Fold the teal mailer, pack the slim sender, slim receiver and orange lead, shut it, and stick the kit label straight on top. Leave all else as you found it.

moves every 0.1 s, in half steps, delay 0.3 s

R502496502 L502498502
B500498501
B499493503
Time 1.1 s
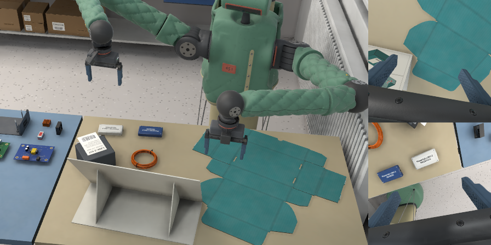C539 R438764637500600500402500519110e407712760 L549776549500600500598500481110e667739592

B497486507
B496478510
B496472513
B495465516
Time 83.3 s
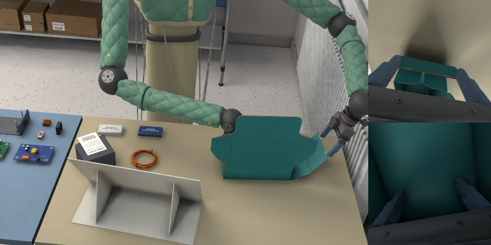C539 R570822587521598500501500400090e444763644 L650795587460592499500500400100e683731713

L430514500499500486500
L430516500499500472500
L428512501501500466500
L428504501501500464500
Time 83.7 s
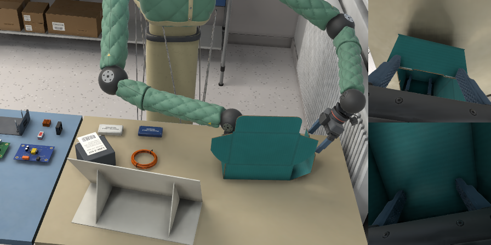C539 R570822587521598500501500400090e444763644 L637792587456590500500500400100e682733713

L430498500499500464500
L432498502499500464500
L442502501501500466500
L454506500501500472500
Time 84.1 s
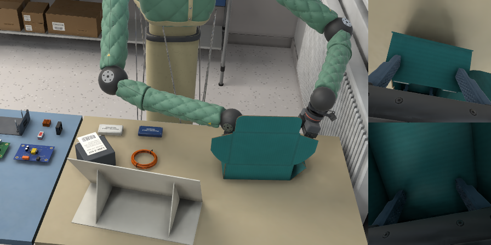C539 R570822587521598500501500400090e444763644 L621795587480598500500500400100e678734707

L474504502499500484500
L490500503
hold
hold
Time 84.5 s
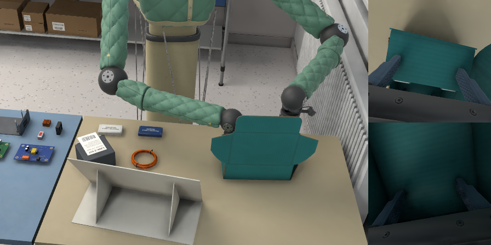C539 R570822587521598500501500400090e444763644 L610796587503600500500500400100e673737697

L506500503500486500500
L513500505500470500500
L514500505500464500500
L514500505500464500500
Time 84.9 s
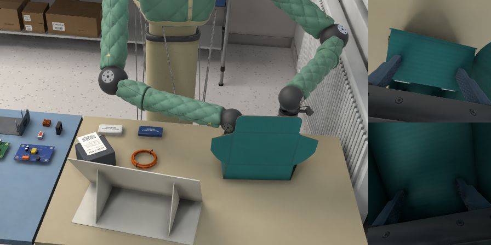C539 R570822587521598500501500400090e444763644 L610796587503600499501499400100e672737697

L514502505500464500500
L515502507502464500500e496504498
L515504509504464502500
L515504509504466502500
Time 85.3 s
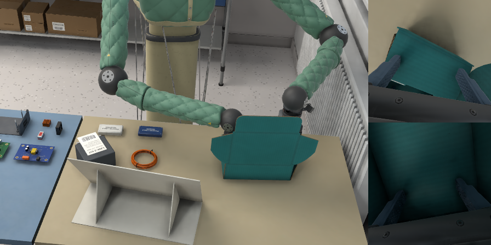C539 R570822587521598500501500400090e444763644 L613796588503600501528500404100e672738698

L513506509504466502500
L513506509504468504500
L509516509513476509500
L503524508517484514500
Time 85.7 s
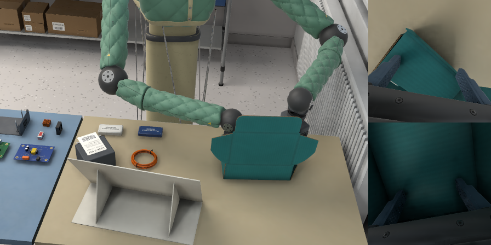C539 R570822587521598500501500400090e444763644 L617797590501600505553504415100e673739700

L490522503509500509500
L478514498496514496500
L472510497485518487500
L478510496478514482500
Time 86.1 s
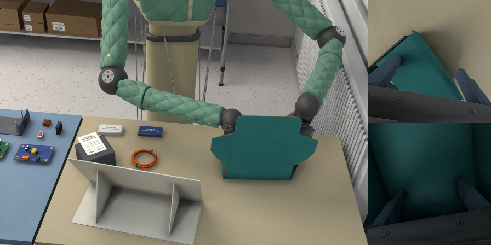C539 R570822587521598500501500400090e444763644 L619801591492599515564517425100e671741700

L488510497476508480500
L496510496476504482500
L500512496476504482500
L500512496478502484500
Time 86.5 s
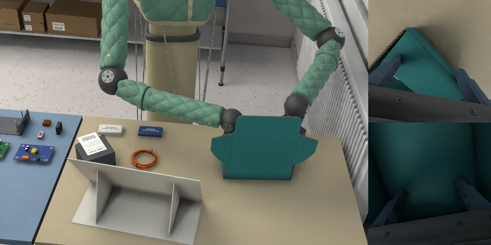C539 R570822587521598500501500400090e444763644 L614804590502600503556502417100e671742700

L498506496487500491500
L498502498496502496500
hold
hold
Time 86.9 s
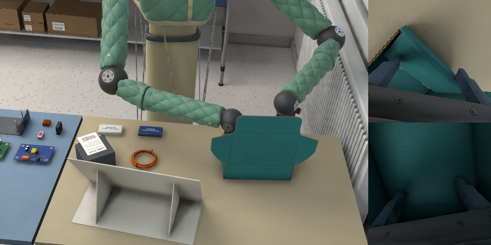C539 R570822587521598500501500400089e444763644 L614806589514598488554482418100e672743703

hold
L500498498489500489500
L500494496478498480500
L498490496474502478500
L496490496478510482500
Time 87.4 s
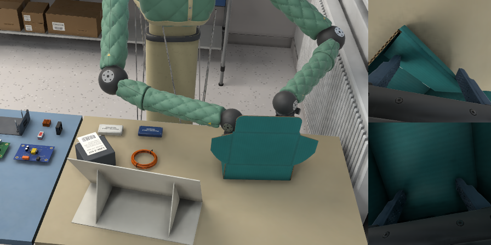C539 R570822587521598500501500400089e445763644 L614806589515598487554481418100e672743703

L491496495487522487500
L486498495493530493500
L483498494496534496500
L483500494500536496500
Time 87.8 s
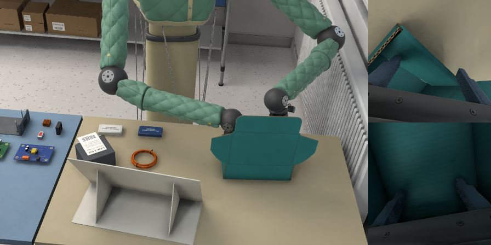C539 R570822587521598500501500400089e445763644 L614805588528592472548461421100e673743705

L484506496506534497500
L486510497514528501500
L486516499522526504500
L486520499526524504500
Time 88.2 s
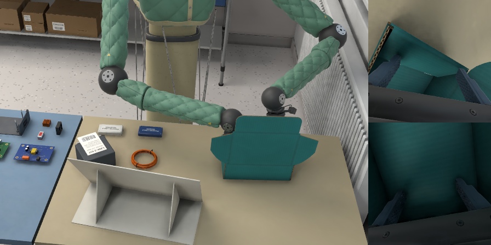C539 R570822587521598500501500400089e445763644 L610805586523590464526458413100e674741706

L486522501528520503500
L490524503530514503500
R498512502 L495528507532510501500
L497528506530506501500
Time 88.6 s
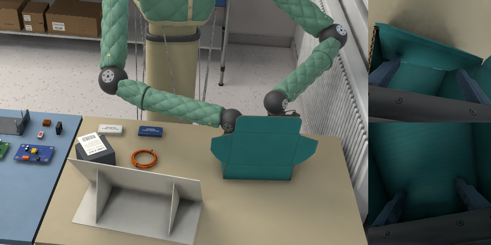C539 R570822587521598500501500400089e445763644 L607809586515596475508473404100e673740701

L502532504526504500500
R500514502 L508534501518502500500e473510468
L508528501
L502516502502500500500
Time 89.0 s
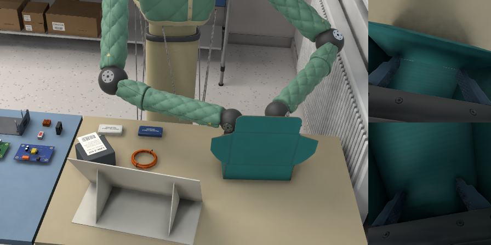C539 R570822587521598500501500400089e444763644 L606815587512599497501497400100e667741693

L500512502500504498500
L504514502500510498500
L508514501502516500500
L512514501504522500500
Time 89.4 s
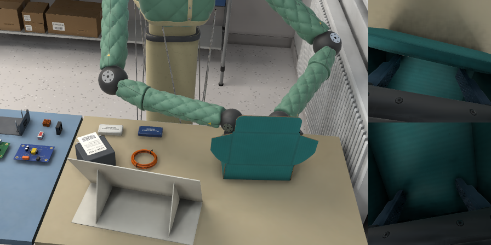C539 R570822587521598500501500400089e445763644 L607821587512599505499505400100e665743691

R498514502 L516514501504528498500
L520514500504532498500
L520514500504530498500
L520514500504526496500
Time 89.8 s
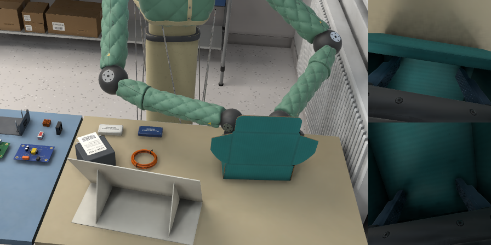C539 R570822587521598500501500400089e445763644 L608821586512599503489504401099e665742691

L518514500504520496500
hold
hold
hold
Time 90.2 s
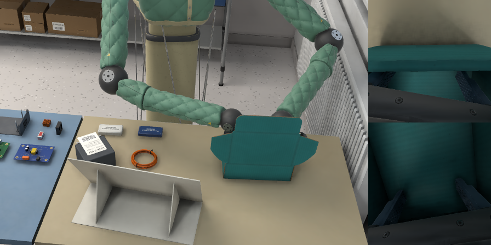C539 R570822587522598500500500400090e445763644 L610821585511599501472504404100e667740691

L508510503501498494500
L508504501499492494500
L512490499491486493500
L514476499483480492500
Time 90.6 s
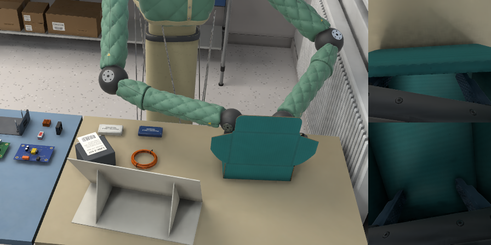C539 R570822587522598500500500400090e445763644 L610821585511599501469505405100e667740691

R496514502 L514464499477480492500
L510458499477480492500
L510458499477480492500
L510460497475480492500
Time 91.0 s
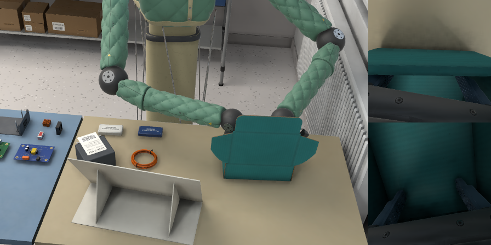C539 R570822587521598500500500400090e445763644 L612819584515599493481496402100e669740693

L506464495473486492500
L504466496473490490500
L501468494471494489500
L501470494473496488500
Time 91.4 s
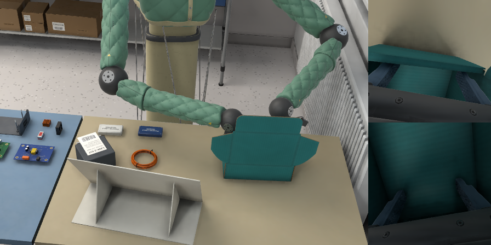C539 R570822587522598500500500400089e445763644 L615811583521595478496478403100e673738698

L506484497483490492500
L508500499494486497500
L508512499
L506516501500502498500
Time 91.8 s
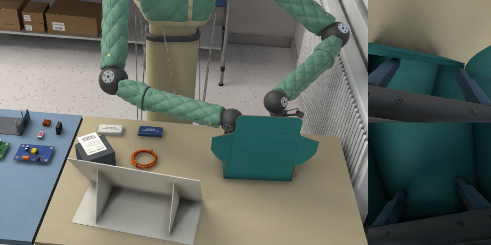C539 R570822587522598500500500400089e445764644 L615805582529587461499460409100e675737702

L506516503500506498500
L508518503500508498500
L510524503502508496500e497500494
L510530503504508496500
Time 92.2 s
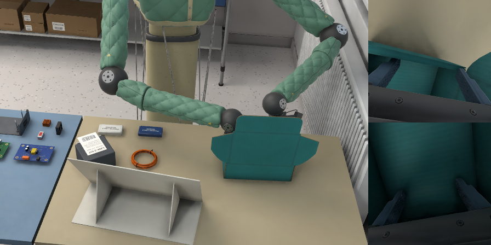C539 R570822587522598500500500400089e445764644 L616807582531587461503458409100e674739703

L510536503
L512540503
hold
hold
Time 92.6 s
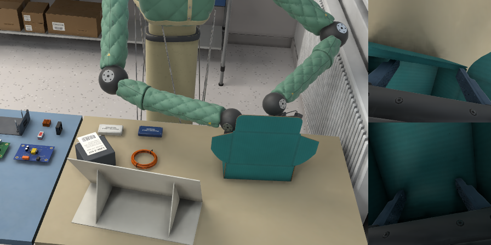C539 R570822587522597499499499400089e445764644 L616808582530585457501454411102e675738704

hold
L506496503518494496500
R494508503 L500458504518486498500
R492474501 L491442509513500509500
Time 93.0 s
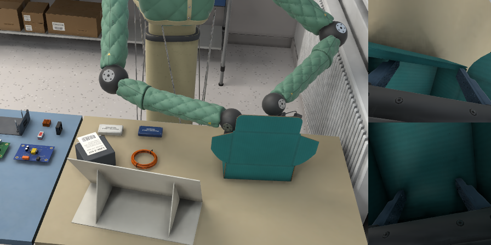C539 R570822587522597499499500400089e446764644 L616809581530584454502452412102e675739704

R492432503494498501500 L482444522508518521500
R491400509484500499500e482466476 L480452528504526526500
R483394514476504500486 L482452528503526528460
R465408513476504500500 L496450522507520530460
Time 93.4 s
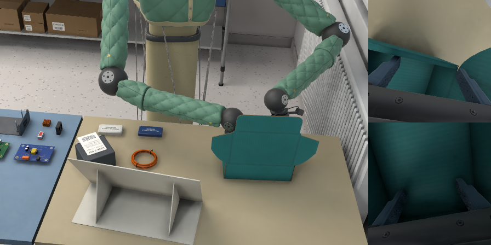C539 R570818586521598499500499400090e444763643 L616802582527588461506458409100e675737703

R445426509482504500500 L515448515513516529460
R422456507 L537444507519512530460
R411486510502500500500 L553442503523506530474
R404502523508500499500 L558438499523506530500
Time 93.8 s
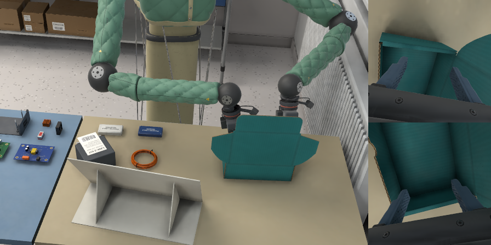C539 R564797589521596483498483402076e435757639 L614791587501593462499462407066e683728711

R405504535508502497500 L556440497525506530500
R410508545506502497500 L549442487525506528500
R410512548506500499500 L544442472523506528500
R414514550506500499500 L531448449520504524500
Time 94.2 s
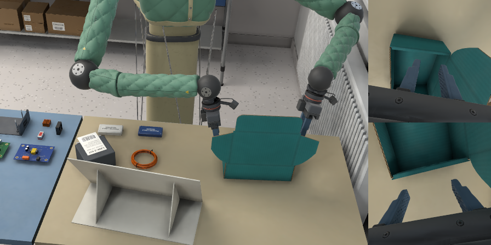C539 R545794593521596484496484401076e417757642 L626779587479595478500478403034e688719715

R412514550506502497500 L525450421518504520500
R414516550506502497500 L514458408516504519500
R412514550506500499500e423492539 L506462411516504517500e433506380
R414512550506500499500e425488539 L501476450509502509500
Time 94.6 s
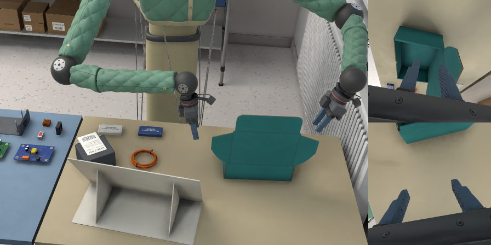C539 R526797603523597487495488401076e397758651 L635767578459591495499494400034e686718707

R414512552506502497500e426488547 L499488486
R415512556506502497500
R413512556506500499500
R412516552508500499500
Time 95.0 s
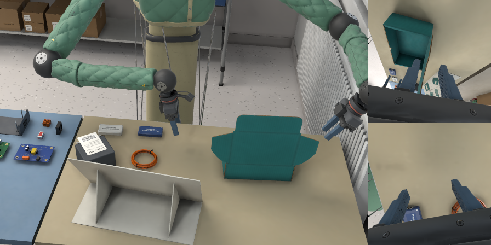C539 R507800614524597491494492400076e378757662 L637761563449586505497504400034e676719688

R418522546508500497500
R433540538508502497500
R453556532506502499500
R476538520504500500500
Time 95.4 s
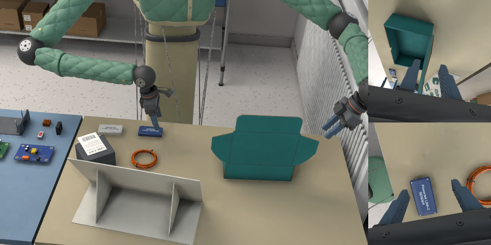C539 R488804626525597495493497400076e360752676 L637761563450586504497503400034e676719688

R491512509
hold
hold
R506520503
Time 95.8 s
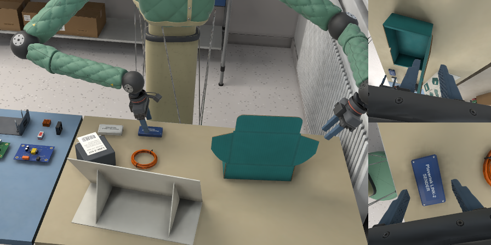C539 R480812631526597499493500400076e351751685 L637761563450587504497503400034e675719688

R514542503
R514542503
R508530501
R502514502
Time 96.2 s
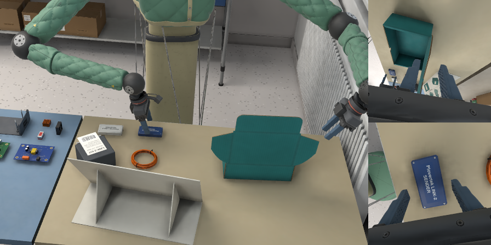C539 R481816631526597499493501400076e352751685 L637761563450587504497503400034e675719688

hold
hold
R498498502500502500460
R498498502500502500460
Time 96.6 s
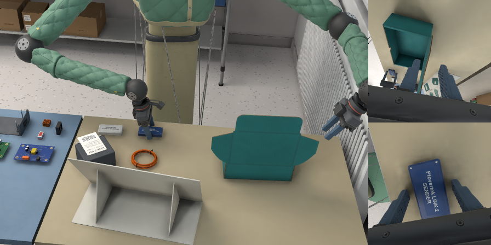C539 R483822631526597499493501400076e355755685 L637761563450587504497503400034e675719688

R498498502500500500460
R498498502500500500460
R498498502500500500490
R498498502500500500490
R498492504500500500490
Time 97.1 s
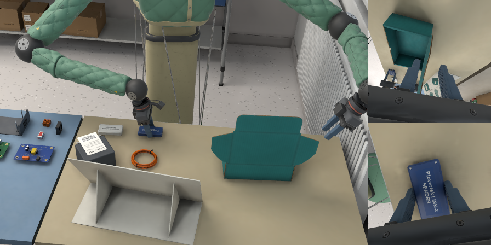C539 R483821631526597499492501400051e355755685 L637761563450587504497503400034e675719688

R497454514
R498420524
R500438520
R499476508
hold
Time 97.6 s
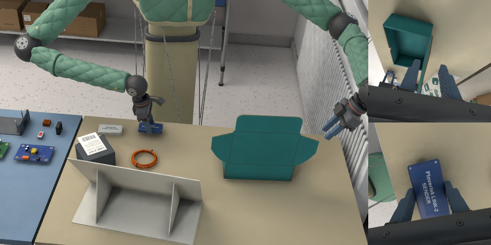C539 R483815633526597498492501400051e354754685 L637761563450586504497503400034e675719688

hold
R516460499
R537426493500498498500
R560434470 L498496502
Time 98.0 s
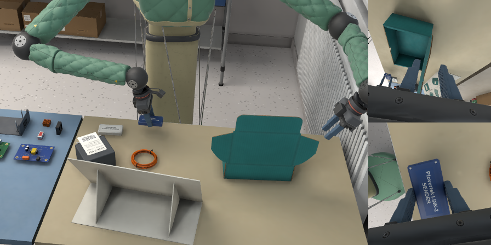C539 R483810635526597499492501400051e353752685 L637761563450587504497503400034e675719688

R576462451500498500500
R585478440
R583484438498498500500
R581486440
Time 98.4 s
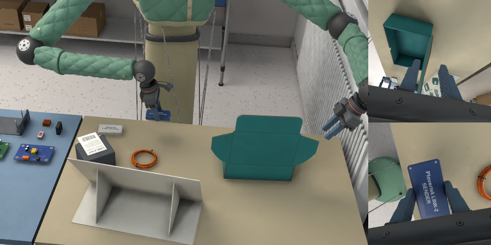C539 R493799630526596499493501400051e359753677 L637761563450587504497503400034e675719688

R581484440
R581484440500498500500
R581484440
R581484438e595492443
